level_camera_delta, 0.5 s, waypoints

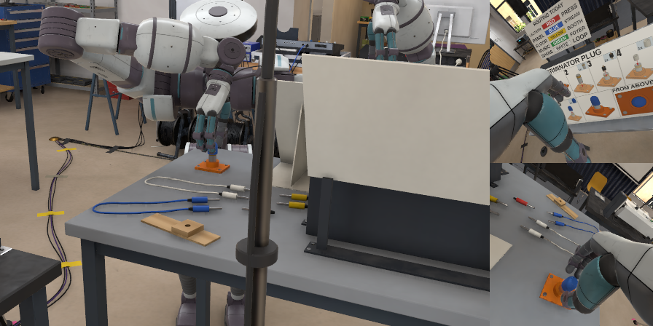R -70 443 1479, 0 100 1, -45 1 -89, 37, tips 21 29 153, 34 87 154, 9 87 154. L 369 228 1547, 0 100 -1, 0 1 100, 119, tips 22 14 152, 30 -130 154, 6 -130 154. Base. Camera 515, 1 32 95, 100 -3 0

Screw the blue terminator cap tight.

R497499501499383498499t500501500i500500500m500500500 L498500500500500500500 B500500500
